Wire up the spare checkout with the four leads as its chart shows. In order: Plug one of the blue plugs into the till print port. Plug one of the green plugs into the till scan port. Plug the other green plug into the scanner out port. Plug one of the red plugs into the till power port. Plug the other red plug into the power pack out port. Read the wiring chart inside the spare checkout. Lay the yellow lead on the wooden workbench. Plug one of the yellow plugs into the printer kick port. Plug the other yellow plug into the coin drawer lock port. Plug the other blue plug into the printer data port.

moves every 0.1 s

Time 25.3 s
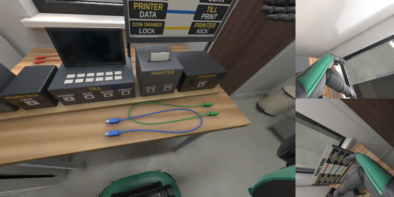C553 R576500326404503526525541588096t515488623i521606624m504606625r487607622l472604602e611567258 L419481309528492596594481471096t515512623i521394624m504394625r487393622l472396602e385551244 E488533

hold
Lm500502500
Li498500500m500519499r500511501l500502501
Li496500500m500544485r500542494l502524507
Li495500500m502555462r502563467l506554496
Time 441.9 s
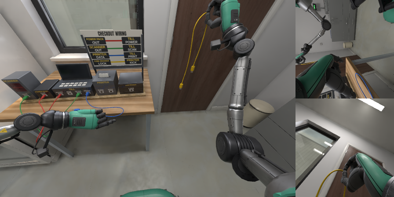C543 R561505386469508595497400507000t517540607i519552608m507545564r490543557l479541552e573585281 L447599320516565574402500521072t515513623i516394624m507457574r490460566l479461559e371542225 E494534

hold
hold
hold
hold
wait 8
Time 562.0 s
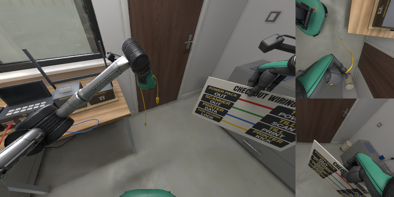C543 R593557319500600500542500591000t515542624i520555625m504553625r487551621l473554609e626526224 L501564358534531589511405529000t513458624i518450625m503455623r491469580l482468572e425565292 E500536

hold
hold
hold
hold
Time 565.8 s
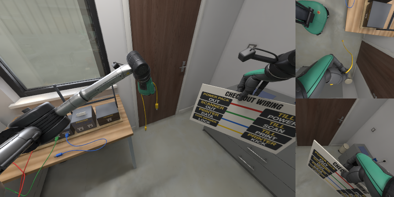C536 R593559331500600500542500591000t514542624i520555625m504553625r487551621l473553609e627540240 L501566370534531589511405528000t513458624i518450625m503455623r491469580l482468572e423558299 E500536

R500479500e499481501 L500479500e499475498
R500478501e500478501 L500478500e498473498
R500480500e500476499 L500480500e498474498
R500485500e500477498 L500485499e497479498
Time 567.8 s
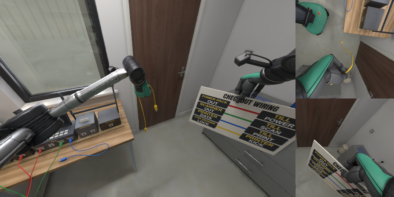C536 R593561332500600500542500591000t514542624i520555625m504553625r487551621l473553609e626541241 L495569373532531590510405529000t513458624i518450625m503455623r491469580l482468572e419557298 E500536

L480502505500497500500
L477502505500497500500
L475502506500497500500
L472502506500497500500
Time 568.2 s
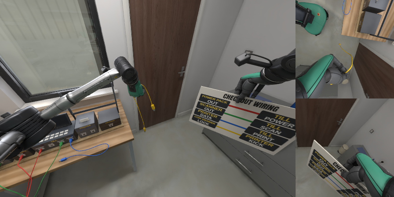C536 R593561332500600500542500591000t514542624i520555625m504553625r487551621l473553609e626541241 L486570375528531591509405529000t513458624i518450625m503455623r491469580l482468572e414558296 E500536

L471503507500496500500
L469503508500496500500
L469503508500496500500
L470503508500496500500
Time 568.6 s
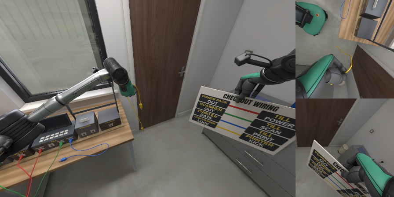C536 R593561332500600500542500591000t514542624i520555625m504553625r487551621l473553609e626541241 L473571378523531592508405530000t513458624i518450625m503455623r491469580l482468572e407558292 E500536

L472503507500497500500
L474502506500497500500
L477502505500497500500
L481502505
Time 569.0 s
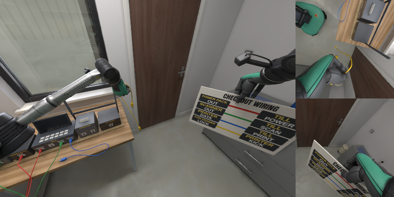C536 R593561332500600500542500591000t514542624i520555625m504553625r487551621l473553609e627541241 L463573381520531593506405530000t513458624i518450625m503455623r491469580l482468572e403558289 E500536

L483502505500498500500
L486501504500498500500
L488501503
L491500502500499500500
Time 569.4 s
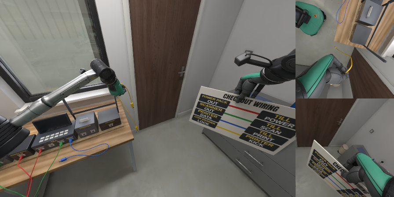C536 R593561332500600500542500591000t514542624i520555625m504553625r487551621l473553609e626541241 L458573383518531593506405530000t513458624i518450625m503455623r491469580l482468572e400558288 E500536

L493500501
L496500500500499500500
L497505500
L497511500
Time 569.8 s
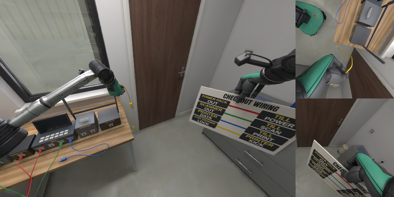C536 R593561332500600500542500591000t514542624i520555625m504553625r487551621l473553609e626541241 L456575383517531594505405530000t513458624i518450625m503455623r491469580l482468572e400558287 E500536

L494516499
L490516497499499500500
L486514495
L483511494498499500500
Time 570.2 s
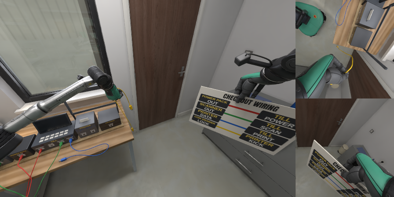C536 R593561332500600500542500591000t514542624i520555625m504553625r487551621l473553609e626541241 L452581382516532594505405531000t513458624i518450625m503455623r491469580l482468572e397560284 E500536

L481510493498498500500
L481510493498498500500
Rt501530485i499477489r500498499l500499500 L480511492498498501500
L478513492498498501500
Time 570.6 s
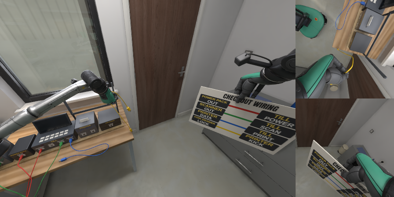C536 R593561332500600500542500591000t514542624i522555625m504553625r487552621l473552609e626541241 L444585379513535593505406534000t513458624i518450625m503455623r491469580l482468572e393561280 E500536

L477515492498497500500
Ri497480490l502498499 L476517491497496500500
L475517491497496500500
L475517491497497500500
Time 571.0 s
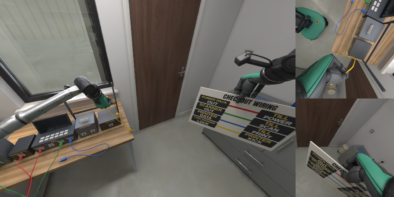C536 R593561332500600500542500591000t514541624i522554625m504553625r487552621l474551608e627541241 L434592375509538592503407538000t513458624i518450625m503455623r491469580l482468572e388561274 E500536

Rl500500499 L475517491497497500500
L475518490496497501500
Rl499501500 L477519491496496500500
L478521491496496500500
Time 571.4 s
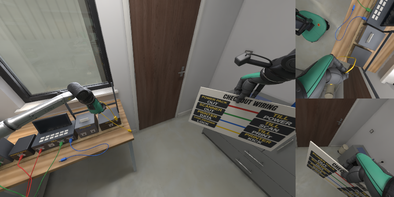C536 R593561332500600500542500591000t514541624i522554625m504553625r487552621l473552608e627541241 L424600372504542591501409542000t513458624i518450625m503455623r491469580l482468572e384561269 E500536

L479521490497496500500
L480522490497497500500
L480522490496497500500
L480522490496497500500
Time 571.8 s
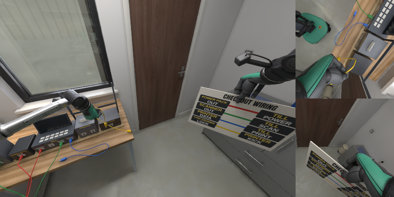C536 R593561332500600500542500591000t514541624i522554625m504553625r487552621l473552608e627541241 L416609368500547588500412547000t513458624i518450625m503455623r491469580l482468572e382561264 E500536

L480521490496496500500
L481521491496496500500
L486515494
R500500500
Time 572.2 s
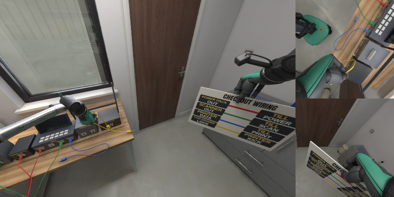C536 R593561332500600500542500591000t514541624i522554625m504553625r487552621l473552608e627541241 L409616365497550587498413550000t513458624i518450625m503455623r491469580l482468572e380561262 E500536

hold
L501499499
hold
hold
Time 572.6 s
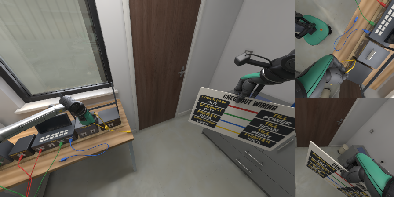C536 R593561332500600500542500591000t514541624i522554625m504553625r487552621l473552608e626541241 L409616365497550586498413550000t513458624i518450625m503455623r491469580l482468572e380561261 E500536

hold
hold
Rt502531484r501496499
hold
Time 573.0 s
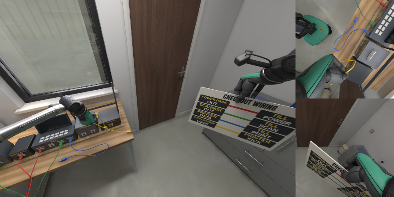C536 R593561332500600500542500591000t514541624i522554625m504553625r487552622l473552608e627541241 L409616365497550586498413550000t513458624i518450625m503455623r491469580l482468572e380561261 E500536

hold
hold
hold
hold
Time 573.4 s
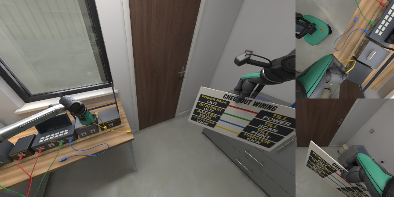C536 R593561332500600500542500591000t514541624i522554625m504553625r487552622l473552608e626541241 L409616365497550586498413550000t513458624i518450625m503455623r491469580l482468572e380561261 E500536

Ri497479490r501495498
hold
hold
L491503493499498500500
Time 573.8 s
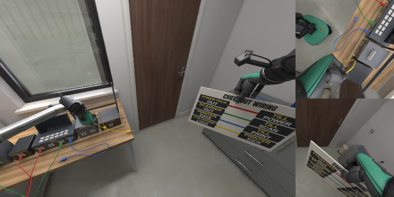C536 R593561332500600500542500591000t515541624i522554626m504553625r487552622l473552608e626541241 L409616365497550586498413550000t513458624i518450625m503455623r491469580l482468572e380561261 E500536

L483506487498497500500
L478508482498496500500
L478508482498496500500
L478508482498496500500
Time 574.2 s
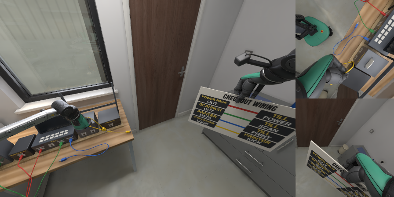C536 R593561332500600500542500591000t515541624i522554626m504553625r487552622l473552608e627541241 L401620358492553585495415552000t513458624i518450625m503455623r491469580l482468572e377558256 E500536

L478509483498496500500
L481513484497496499500
L484518486497496499500
L489523489497496499500
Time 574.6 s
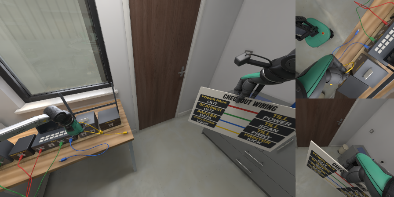C536 R593561332500600500542500591000t515541624i522554626m504553625r487552622l473552608e626541241 L393626352488556582491417555000t513458624i518450625m503455623r491469580l482468572e375556252 E500536

L492526492496496500500
L495527494496495499500
L496528494496495499500
L496527494497496499500
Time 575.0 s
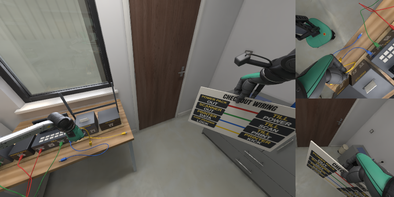C536 R593561332500600500542500591000t515541624i522554626m504553625r487552622l473552608e627541241 L391637349483560578487420559000t513458624i518450625m503455623r491469580l482468572e376559252 E500536

L496525494497497500500
L497516496498498500500
hold
L500500500
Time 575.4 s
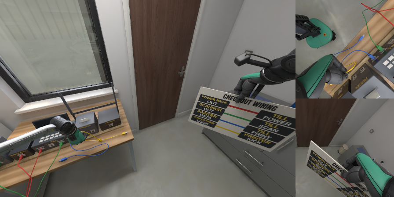C536 R593561332500600500542500591000t515541624i522554626m504553625r487552622l473552608e627541241 L390643348482562577485421560000t513458624i518450625m503455623r491469580l482468572e377562253 E500536

hold
Rt503531484i497479489r501494497
hold
hold
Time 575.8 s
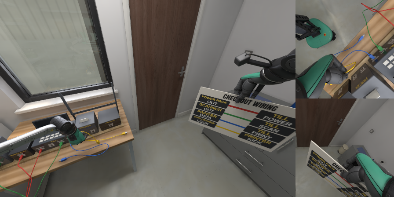C536 R593561332500600500542500591000t515541624i522554625m504553625r487551621l473552608e626541241 L390643348482562577485421560000t513458624i518450625m503455623r491469580l482468572e377562253 E500536

hold
hold
hold
hold
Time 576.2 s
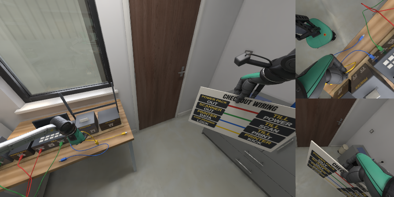C536 R593561332500600500542500591000t515541624i522554625m504553625r487551621l473552608e627541241 L390643348482562577485421560000t513458624i518450625m503455623r491469580l482468572e377562253 E500536

hold
hold
hold
hold
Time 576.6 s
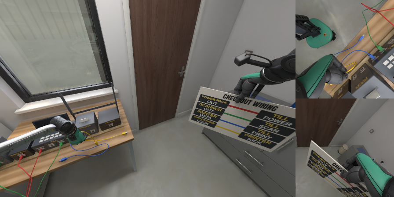C536 R593561332500600500542500591000t515541624i522554625m504553625r487551621l473552608e627541241 L390642348482562577485421560000t513458624i518450625m503455623r491469580l482468572e377562253 E500536

hold
hold
hold
hold
